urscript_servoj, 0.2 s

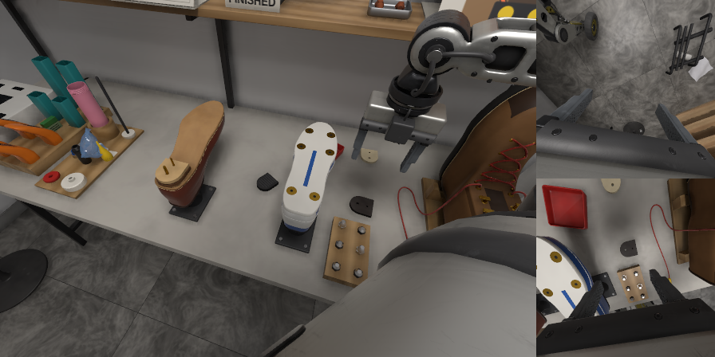R joints 77 102 -81 131 -91 85 84, 271 -396 970, 0 -1 -100, -81 -59 0, 81. L joints 32 121 -72 113 105 -49 -8, 199 538 918, 0 0 -100, 0 100 0, 110. Torso joints 437. Base. Head -32 50. Camera 105 -40 1305, 54 -33 -77, -52 -85 0
servoj([1.3456, 1.7719, -1.4192, 2.2815, -1.5888, 1.4917, 1.4574]) # right
rq_move(68) # right
servoj([0.5636, 2.1129, -1.2507, 1.9789, 1.8297, -0.8633, -0.1449]) # left
rq_move(0) # left
set_torso([0.437])
set_base([0.000, 0.000, 0.0000])
set_head([-0.5505, 0.8792])

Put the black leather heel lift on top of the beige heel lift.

servoj([1.2519, 1.7846, -1.5229, 2.2176, -1.6802, 1.3263, 1.4106]) # right
servoj([0.5628, 2.1126, -1.2495, 1.9792, 1.8286, -0.8639, -0.1433]) # left
set_base([0.000, 0.000, 0.0002])
set_head([-0.5492, 0.8789])
